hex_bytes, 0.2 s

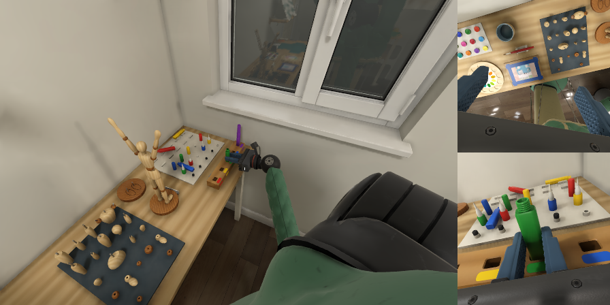R 3 667 669, -90 17 41, 41 0 91, 21. L -548 102 138, 0 100 0, 80 0 60, 110. Base. Head -37 43. Camera 1512, 0 69 72, 100 0 0

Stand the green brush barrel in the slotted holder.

7AB804812800800800D7B800800800800800800000800800800800800
